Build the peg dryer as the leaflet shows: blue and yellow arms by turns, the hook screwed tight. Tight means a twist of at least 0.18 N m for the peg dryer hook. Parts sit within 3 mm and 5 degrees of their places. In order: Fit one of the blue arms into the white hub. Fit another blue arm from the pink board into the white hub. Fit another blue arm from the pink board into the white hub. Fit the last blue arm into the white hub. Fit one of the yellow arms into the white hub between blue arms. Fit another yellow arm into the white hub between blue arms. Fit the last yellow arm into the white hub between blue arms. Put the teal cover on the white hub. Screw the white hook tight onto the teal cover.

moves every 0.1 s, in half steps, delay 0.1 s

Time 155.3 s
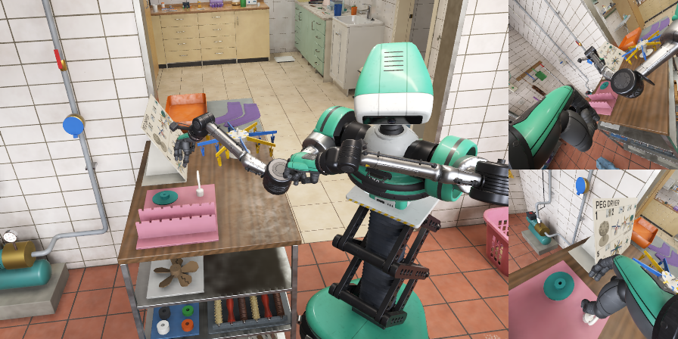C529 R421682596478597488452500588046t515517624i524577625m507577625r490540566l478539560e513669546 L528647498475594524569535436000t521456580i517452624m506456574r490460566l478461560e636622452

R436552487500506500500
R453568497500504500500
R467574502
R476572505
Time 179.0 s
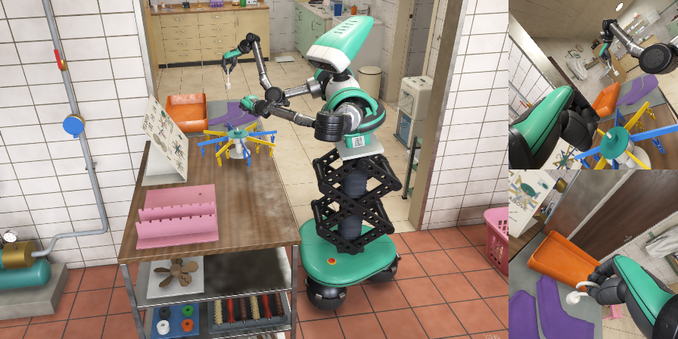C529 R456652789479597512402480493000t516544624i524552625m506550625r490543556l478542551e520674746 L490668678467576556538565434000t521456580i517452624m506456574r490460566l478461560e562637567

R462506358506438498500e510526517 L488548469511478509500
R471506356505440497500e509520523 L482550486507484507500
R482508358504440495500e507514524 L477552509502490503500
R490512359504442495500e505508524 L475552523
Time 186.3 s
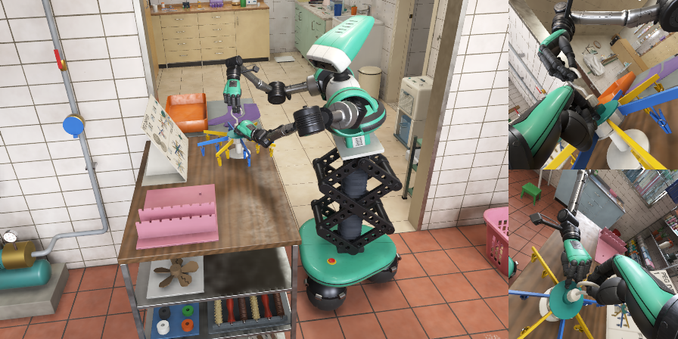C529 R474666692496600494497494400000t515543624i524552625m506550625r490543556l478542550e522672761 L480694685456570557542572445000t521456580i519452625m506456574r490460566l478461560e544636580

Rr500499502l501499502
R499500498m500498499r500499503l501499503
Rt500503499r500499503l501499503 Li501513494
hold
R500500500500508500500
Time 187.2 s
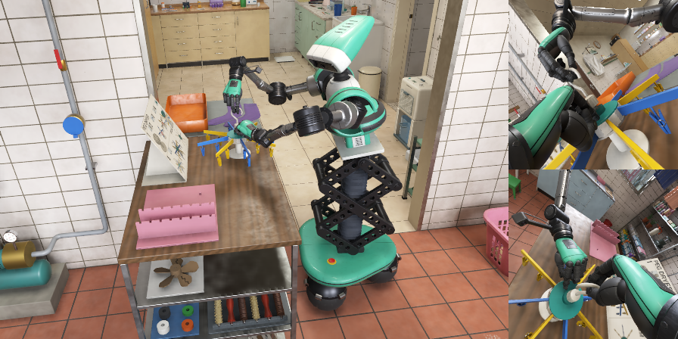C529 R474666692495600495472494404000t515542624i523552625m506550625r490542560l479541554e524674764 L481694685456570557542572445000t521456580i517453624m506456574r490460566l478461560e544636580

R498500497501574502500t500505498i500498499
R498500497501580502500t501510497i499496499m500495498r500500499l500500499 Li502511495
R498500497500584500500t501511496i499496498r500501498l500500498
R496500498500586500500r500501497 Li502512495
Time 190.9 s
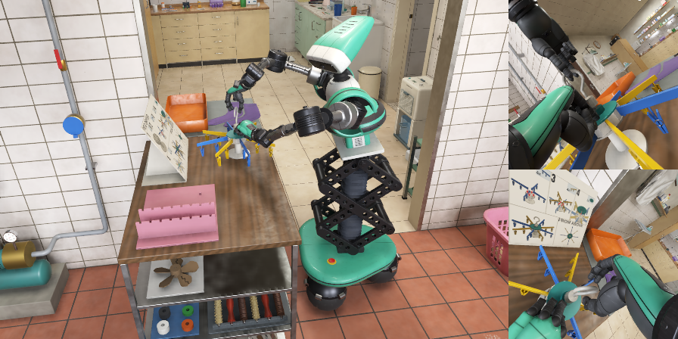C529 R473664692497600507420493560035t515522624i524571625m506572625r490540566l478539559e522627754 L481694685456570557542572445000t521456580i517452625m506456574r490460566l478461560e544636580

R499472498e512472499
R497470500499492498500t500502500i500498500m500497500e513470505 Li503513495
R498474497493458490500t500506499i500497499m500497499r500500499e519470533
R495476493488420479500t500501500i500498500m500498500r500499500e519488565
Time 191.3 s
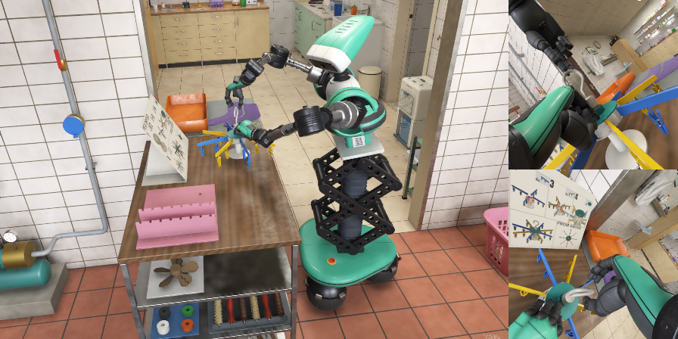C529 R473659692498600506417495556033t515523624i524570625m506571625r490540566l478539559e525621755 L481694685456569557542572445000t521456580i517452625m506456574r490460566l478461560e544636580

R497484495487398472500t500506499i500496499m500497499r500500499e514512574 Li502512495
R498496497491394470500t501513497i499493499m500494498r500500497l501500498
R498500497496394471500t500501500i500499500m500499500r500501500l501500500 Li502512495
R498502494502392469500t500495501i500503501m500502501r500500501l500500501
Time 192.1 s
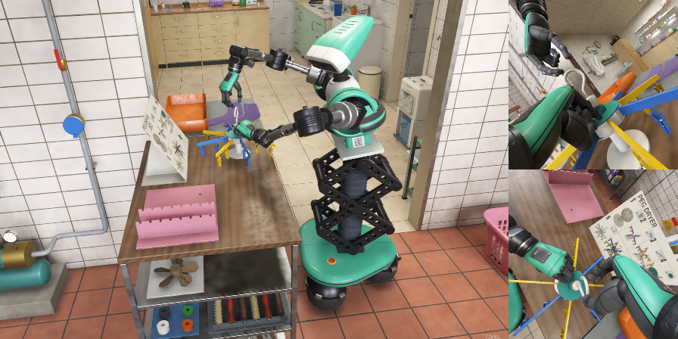C529 R474656690522594525437533430029t515525624i523569625m506569625r490540566l479539560e522631760 L480694685456569557542572445000t521456580i525455624m506456574r490460566l478461560e544636580

R507502503499392498500 Li495509495
R505500504499392498500e494508475 Li499510495
R504502502499394498500
R503502505500394500500
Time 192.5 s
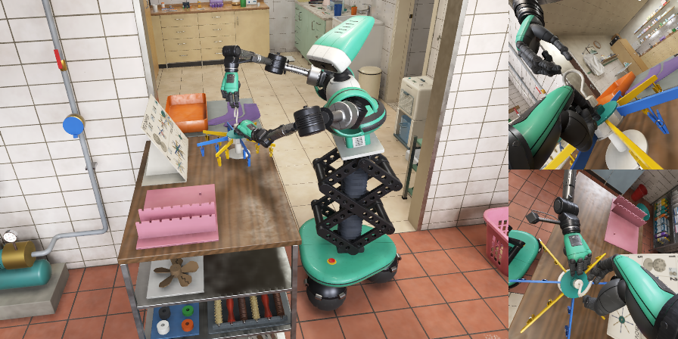C529 R475656691499594534503534406029t515525624i523569626m506569625r490540566l479539560e521633755 L481694685456570557542572444000t521456580i517453624m506456574r490460566l478461560e544635580

R503516505500392500500e495506472 Li502511495
R502526506500398500500e499488481
R499536506499428498500e501492494 Li502511495
R498540504499464498500e501502504
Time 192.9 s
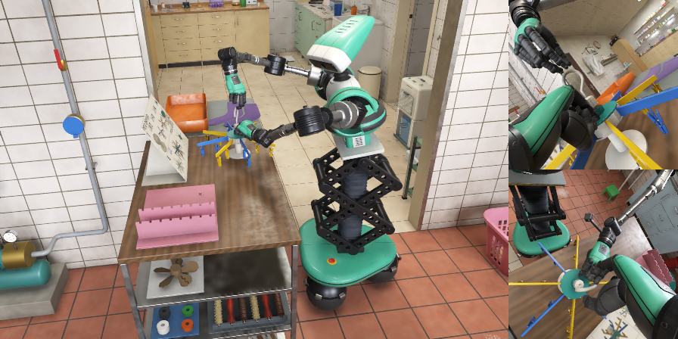C529 R475660692477594525563534431029t515525624i523569626m506569625r490540566l479539560e520633752 L481694685456570557542572445000t521456580i517452624m506456574r490460566l478461560e544636579

R497536500500506500500e499512513
R498530497500544500500e498514521
R495518493502582499500e504504529
R493506493500606500500e506498535 Li501510496
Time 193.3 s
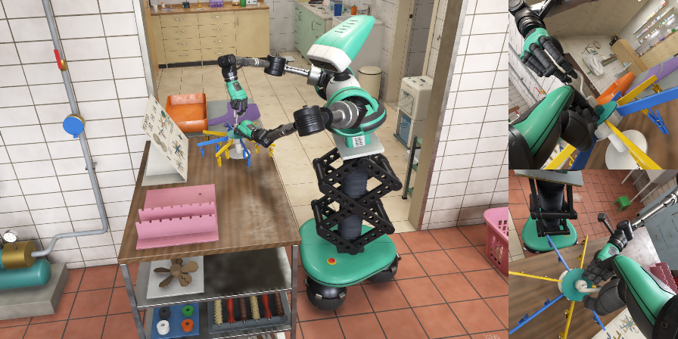C529 R475666692480594527555534424029t515525624i523569626m506569625r490540566l479539560e520635755 L481694685456570557542572445000t521456580i517452624m506456574r490460566l478461560e544636580

R491498494501618502500 Li502512495
R492500496501622502500 Li502511496
R489500495501622502500
R489502498498622501500e514476527
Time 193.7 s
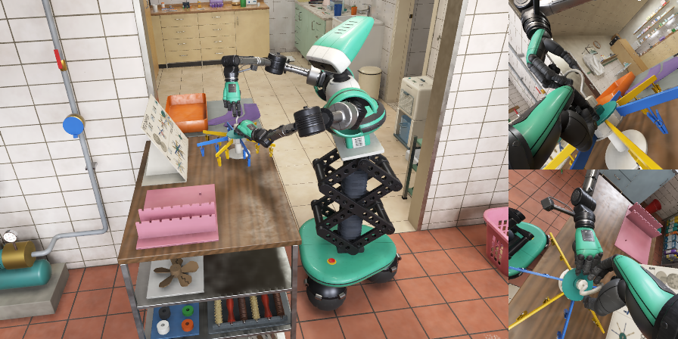C529 R475666691507594534482535408030t515524624i523569626m506570625r490540566l479539560e522633762 L481694685456570557542572444000t521456580i517452624m506456574r490460566l478461560e544636579

R488502501498622501500e514470520 Li501510496
R490500503501622502500e515468511
R488502504501622502500e512468499
R489500505501622502500m501500500e511466492 Li501509496
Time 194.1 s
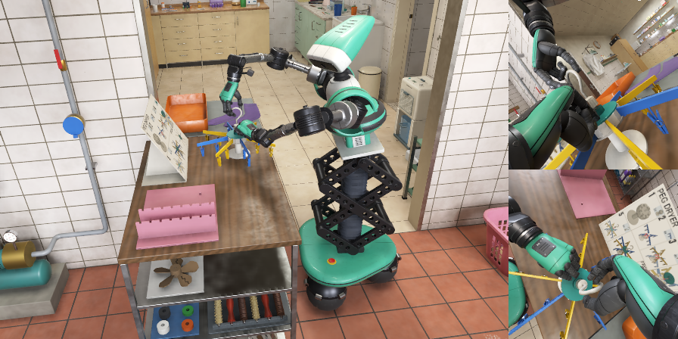C529 R474667690530594517419534452030t515524624i523569626m506569625r490540566l479539560e525627764 L481694685456570557542572444000t521456580i517453624m506456574r490460566l478461560e544636580

R490502507501622502500
R493500507501622502500 Li501508497
R494500509500622500500e506468467 Li501509496
R497500510500614500500m499501500e508466467
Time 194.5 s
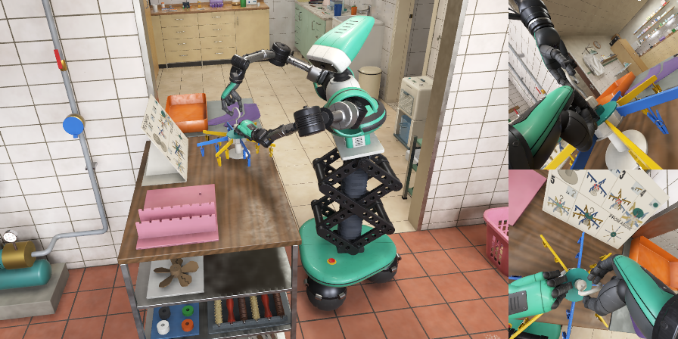C529 R473667691532594489411534529030t515524624i523569626m507569625r490540566l479539560e526621760 L481694685456570557542572444000t521456580i517453624m506456574r490460566l478461560e544636580

R497500507503574500500e502482472 Li501509497
R497500502503530500500 Li501510496
hold
Li501509497
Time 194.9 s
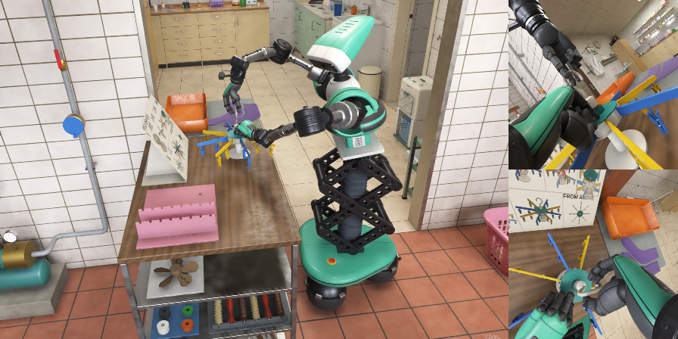C529 R472667691524594477432534565031t515524624i523569626m506569625r490540566l479539560e526619757 L481694685456570557542572444000t521456580i517452624m506456574r490460566l478461560e544636580

Li500508497
hold
Rt500502501
R497502500m499500501
hold
Rt501502500 Li501509496
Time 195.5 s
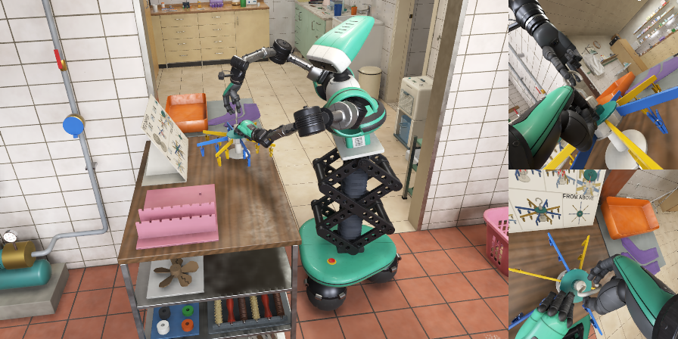C529 R472667691524594477431534564030t514524625i523569626m506570626r490540566l479539560e526619756 L481694685456570557542572444000t521456580i517452625m506456574r490460566l478461560e544636580

hold
Rt501502499
hold
R498500497499478498500t501499499i500502500m501502499 Li500508497
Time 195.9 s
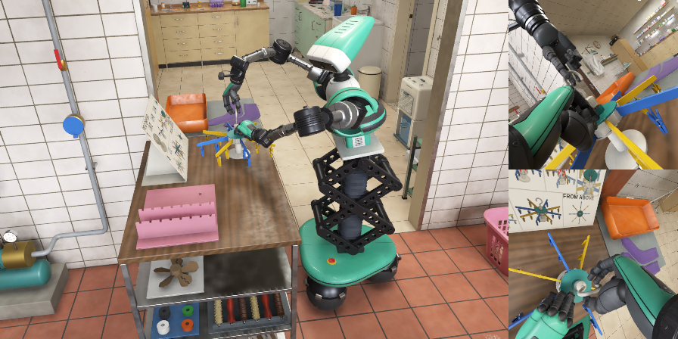C529 R472667691524594477431534564030t515525625i523569626m506570626r490540566l479539560e526619756 L481694685456570557542572444000t521456580i517452625m506456574r490460566l478461560e544636580

R498494494499438498500 L499512498
R499484491499402498500t501498500i500502500e501510526 L497510500
R500474493499384498500t500498500e503506525 L497508500i501510496
R501468492499376498500e501512522 Li501510496
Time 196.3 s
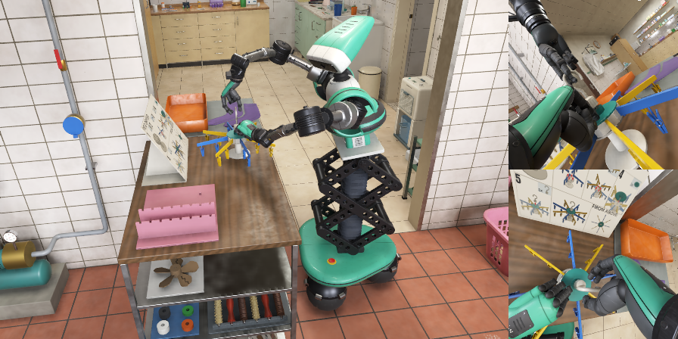C529 R473664690534594495408535516033t516523624i523571626m506571625r490540566l479539560e526620760 L481694685457570557542572444000t521456580i517452624m506456574r490460566l478461560e544636580

R504466492497374500500e496516515
R505472494498376501500e493522510
R507476495498376501500e488526501
R508486497499376498500e485528489
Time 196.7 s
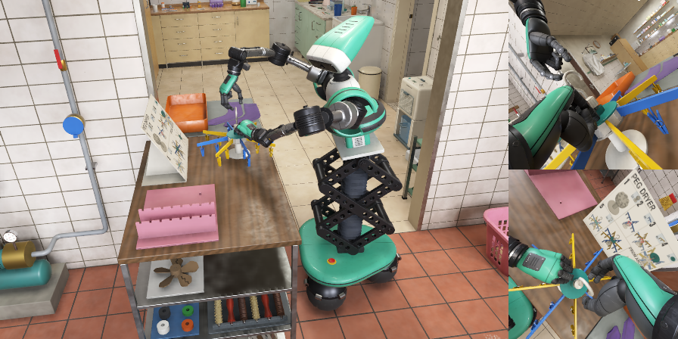C529 R474657690526594522428534439034t515522624i523571626m507571625r490540566l479539560e525624762 L481694685457570557542572444000t521456580i517453624m506456574r490460566l478461560e544635580

R507496500499374498500e486528483
R507502503499374498500t500502500i500498500
R507502503500374500500t500509498i500495499m500496499r500500499l500500499
R505500504500376500500t500502500i500498500m500499500r500500501l500499500e488514462 Li501508497
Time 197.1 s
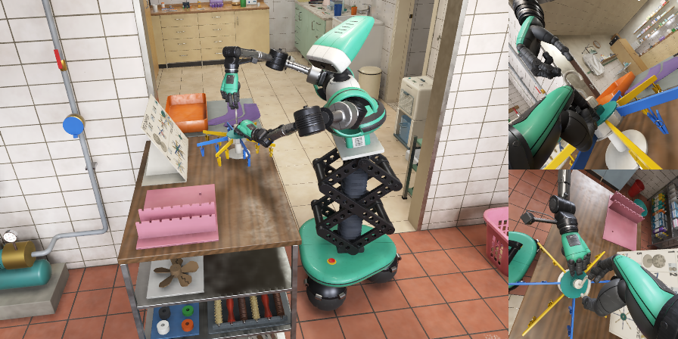C529 R475657691500594534501534406031t516525624i523569625m507571625r490540566l479539560e522630757 L481694685457570557542572444000t521456580i517453624m506456574r490460566l478461560e544636580

R505504507499376498500t500509498i500495499m500495499r500500499l500500499
R503510508500378497500t499497501i500502500m500500501r500500501l500500501e494506460 Li500507497
R500520507500384497500e497498465
R499528506500408500500e498498480
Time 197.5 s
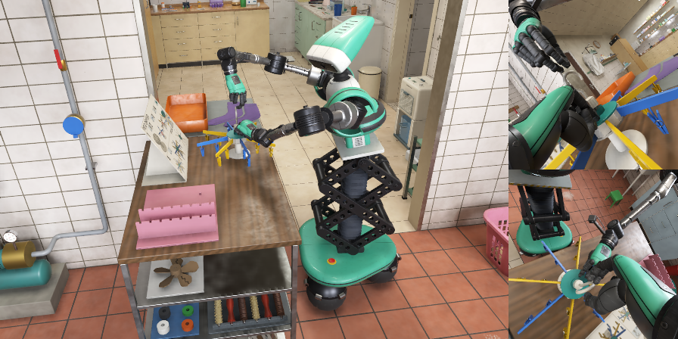C529 R475659692474594522571534438027t515527624i523568625m507569625r490540566l478539560e520631750 L481694685456570557542572444000t521456580i517454624m506456574r490460566l478461560e544636580

R500536503500442500500e497510495
R498538501500484500500e496518508 Li500506498
R499534498502526499500e499512516
R498520497500564500500
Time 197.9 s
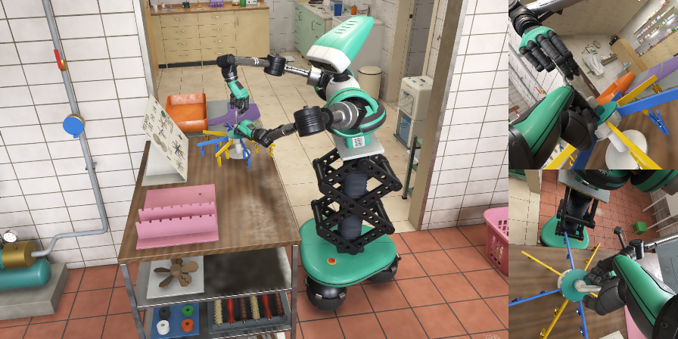C529 R475666692471594518581534451029t515525624i523570625m507569625r490540566l478539560e520634751 L481694685457570557542572444000t521456580i517453624m506456574r490460566l478461560e544636579

R498508494501592502500
R495506493500608500500 L500510500
R494502492500616500500t501500500 Li500506498
R493502493500618500500t502500500
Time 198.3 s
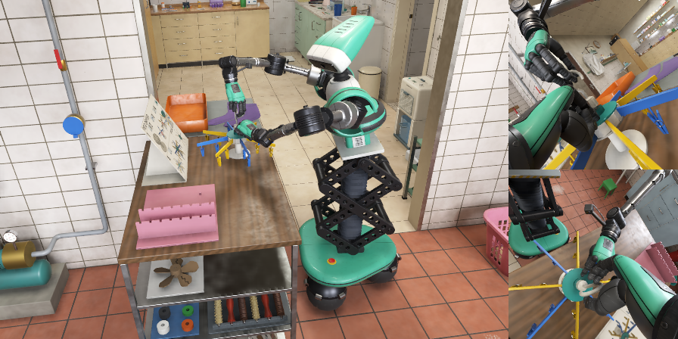C529 R475667691489594533530534411031t514524624i523570625m507569625r490540566l478539560e521634757 L481694685457570557542572444000t521456580i517453624m506456574r490460566l478461560e544636580

R492502496500616503500e513480535
R490502497500616503500t502501500
R490500500500616503500t502501500 Li499505498
R490502500500616500500t501501500e515472514
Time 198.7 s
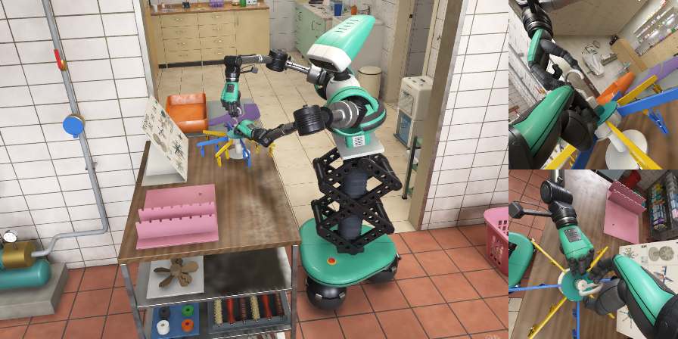C529 R474667691516594530456534417031t515524624i523570625m507569625r490540566l478539560e523630763 L481694685456570557542572444000t521456580i517453624m506456574r490460566l478461560e544635580

R490500500500616500500e516466508 Li499504498
R490500503500616500500m499500500e513470501
R492496506501616502500e511466492
R493502507501616502500t500501500e507472483 Li499505498
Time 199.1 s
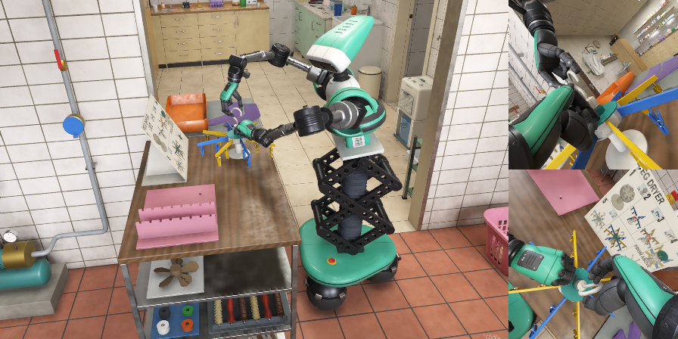C529 R474667690533594509410534474030t515524624i523570625m506569625r490540566l478539560e526623763 L481694685456570557542572444000t521456580i517453624m506456574r490460566l478461560e544636580

R493500507501618502500e507470475
R494502509500618500500e505472469
R497500510500616500500m500501500e506470464 Li499503499
R499498506t500498500i500502500m500503500e505480477
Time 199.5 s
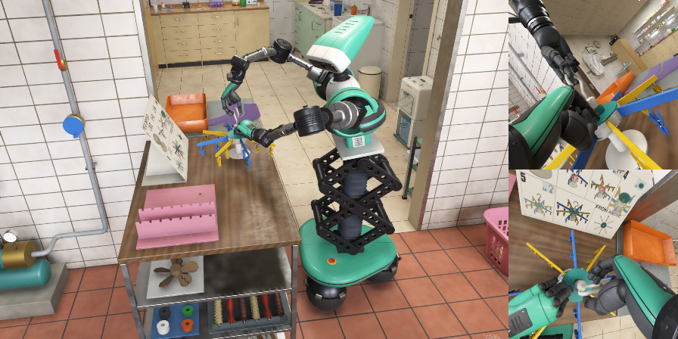C529 R473667691529594482419535548030t515524624i523570625m506569625r490540566l478539560e527617758 L481694685456570557542572444000t521456580i517453624m506456574r490460566l478461560e544636580

R499492498503484500500m500504500e503494498
R498482494502416499500t500498500m500504500e500506517
R500474493499384498500m500501500e499514526
R501468492499376498500m500499500e497518524
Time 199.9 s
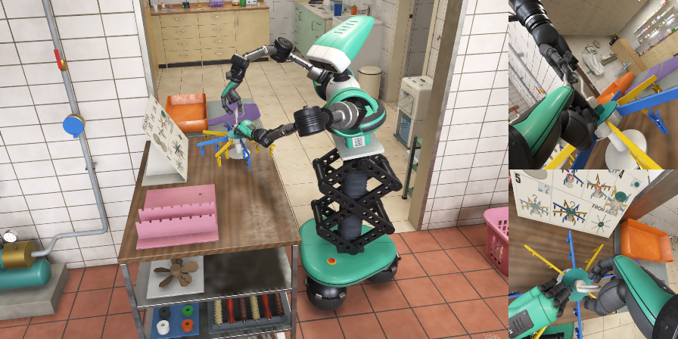C529 R473664690534594494407534516035t515522624i523571625m506573625r490540566l478539560e528617760 L481694685457570557542571444000t521456580i517452625m506456574r490460566l478461560e544636580

R504468492499376498500e494520516
R504470492499376498500e491524509
R507478495497376500500e487528502
R509490499497374500500e485530496
